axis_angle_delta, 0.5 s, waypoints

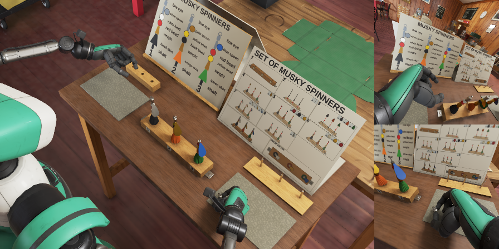R 470 -247 40, 0 56 -83, 100 1 1, 1, tips 18 34 107, 18 56 109, 7 44 67, -10 41 60, -22 41 54. L 542 255 179, 11 -86 -50, -99 -13 -1, 17, tips 15 -24 124, 15 -70 125, 6 -43 74, -10 -40 66, -21 -39 60. Base. Camera -10 -590 1181, 42 43 -80, 72 -69 1

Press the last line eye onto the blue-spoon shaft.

right position: 1.4 -1.7 -3.0; rotation: 0.99 -0.02 -0.12 3.6; gripper: 0.0; thumb: 0.0 0.2 -0.1; index: 0.1 -0.4 -0.2; middle: 0.0 0.0 0.0; ring: 0.0 0.0 0.0; little: 0.1 0.0 0.0
left position: 0.0 0.0 0.1; rotation: 0.41 -0.62 -0.67 0.3; gripper: 1.8; thumb: 0.0 -0.1 0.0; index: 0.0 0.0 0.0; middle: 0.0 0.0 -0.1; ring: 0.0 -0.1 -0.1; little: 0.0 0.0 -0.1
base: 0.0 0.0 0.0
